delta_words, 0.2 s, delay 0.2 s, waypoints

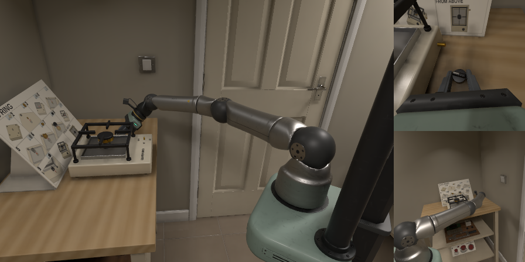R -348 564 1050, -70 67 -24, -32 0 95, 33. Base. Camera 582, 2 45 89, 100 -4 0

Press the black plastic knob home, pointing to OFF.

R up 40 cw 6 close 10
